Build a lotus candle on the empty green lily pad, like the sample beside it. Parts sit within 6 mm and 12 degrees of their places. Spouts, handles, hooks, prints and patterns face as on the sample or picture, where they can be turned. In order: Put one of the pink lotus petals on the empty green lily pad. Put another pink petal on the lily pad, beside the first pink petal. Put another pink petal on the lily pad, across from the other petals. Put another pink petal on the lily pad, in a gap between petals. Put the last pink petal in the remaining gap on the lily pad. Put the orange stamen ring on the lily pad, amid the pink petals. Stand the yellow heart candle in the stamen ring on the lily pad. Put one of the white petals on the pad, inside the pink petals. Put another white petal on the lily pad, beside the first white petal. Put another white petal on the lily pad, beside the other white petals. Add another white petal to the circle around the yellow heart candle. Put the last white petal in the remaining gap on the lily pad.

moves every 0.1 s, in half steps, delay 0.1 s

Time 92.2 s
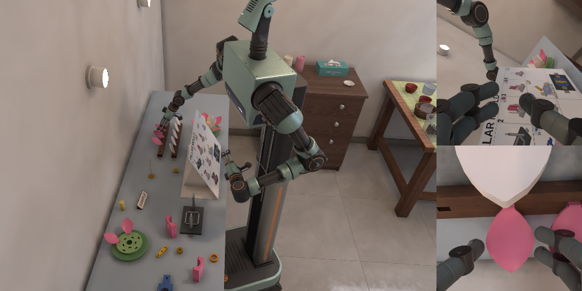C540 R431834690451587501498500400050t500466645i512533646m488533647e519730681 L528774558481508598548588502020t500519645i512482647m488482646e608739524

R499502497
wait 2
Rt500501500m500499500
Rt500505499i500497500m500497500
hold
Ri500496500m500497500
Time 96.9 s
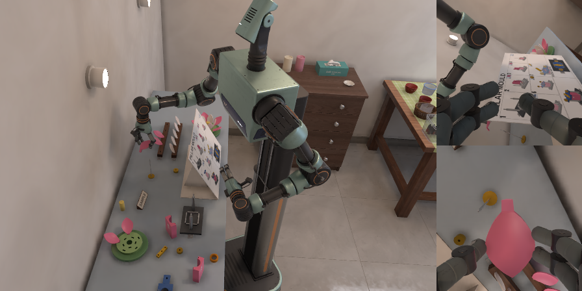C540 R423800601499600503413498550045t500468645i512531646m488531647e495742633 L526774530475508596547588505020t500519645i512482647m488482646e608739502

B530559525
B530558525
B528554523
B526550522
B523544519
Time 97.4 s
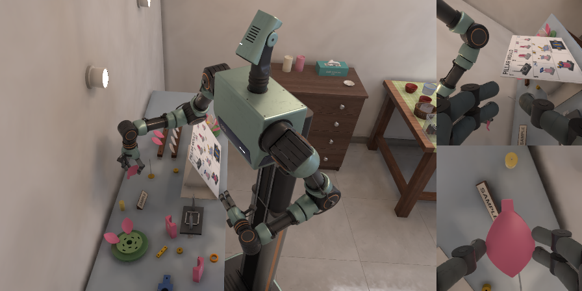C540 R417800558499600504410498543045t500468645i512531646m488531647e486742593 L525774496467508594547588509020t500519645i512482647m488482646e611739472

B519535515
B514526511
B509516508
B503507503
hold
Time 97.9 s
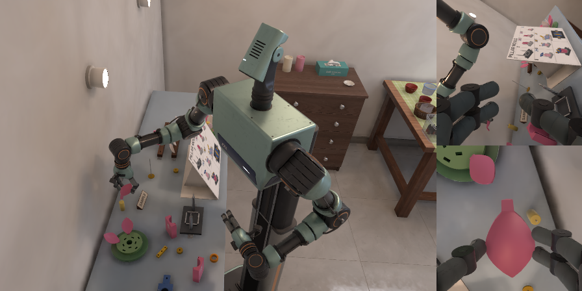C540 R416800527499600504407497537045t500468645i512531646m488531647e482742569 L527774471461508592546588512020t500519645i512482647m488482646e613739456

hold
hold
hold
R502498494
hold
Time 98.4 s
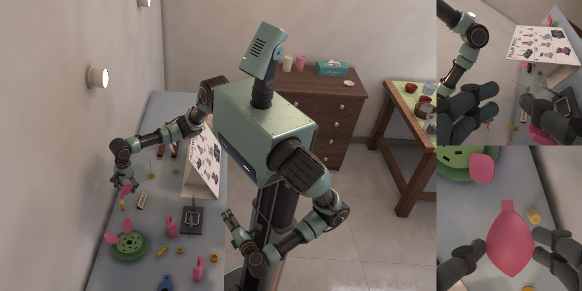C540 R416800528499600503407498537045t500468645i512531646m488531647e482742569 L527774472461508592546588512020t500519645i512482647m488482646e613739455

hold
hold
hold
R503500495499506497500
R507502486499516494500
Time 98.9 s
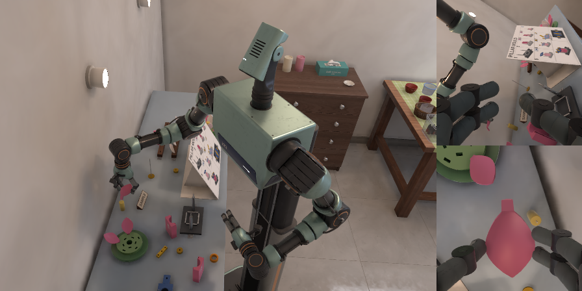C540 R416800527499600503407498537045t500468645i512531646m488531647e482742569 L527774471461508592546588512020t500519645i512482647m488482646e613739455

R511506472498530492500
R517510459499542487500
R518512450499550483500
R520512444500554481500
R521514442500556481500
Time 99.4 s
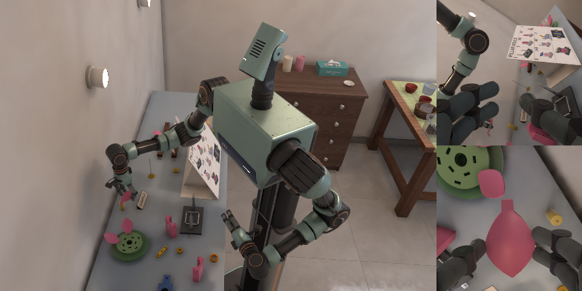C540 R418802520508600501419506559045t500468645i512531646m488531647e481746559 L527774471461508592546588512020t500519645i512482647m488482646e613739455

R524514442501556479500
R526514443501556479500
R526514443503558481500
R524516444503556481500
R524516444503556481500
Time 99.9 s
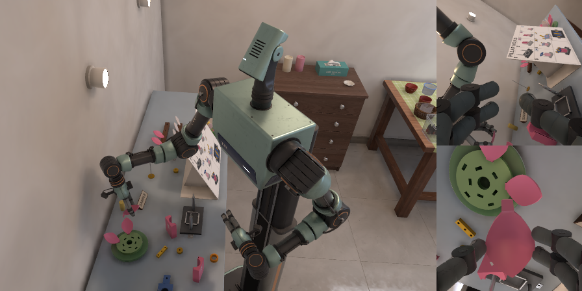C540 R425807503527596492467516593045t500468645i512531646m488531647e479749545 L527774471461508592546588512020t500519645i512482647m488482646e613739455

R523514446504556479500
R523514446504554479500
R522516448505554477500
R518516450507554478500
R517518452505554477500
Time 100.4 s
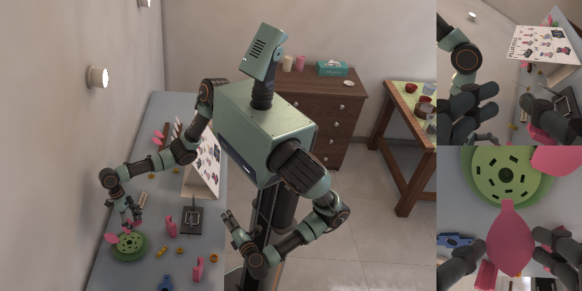C540 R431811488538590480520513597045t500468645i512531646m488531647e479749536 L527774471461508592546588512020t500519645i512482647m488482646e613739455

R516518458505550477500
R510518466506542480500
R506520476503530485500
R505532489501516491500
R504540498
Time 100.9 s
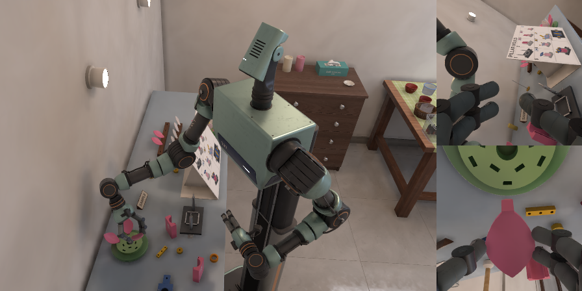C540 R434817477544583467559501580045t500468645i512531646m488531647e477748531 L527774471461508592546588512020t500519645i512482647m488482646e613739455

R502536501
R500526500
R500514500i500498500m500495499
hold
R502500501
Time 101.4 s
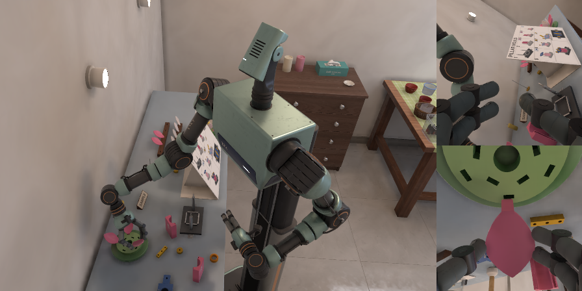C540 R434825476545583466561500579045t500468645i512531646m488531647e475747528 L527774471461508592546588512020t500519645i512482647m488482646e613739455

hold
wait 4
R503498502
hold
hold
hold
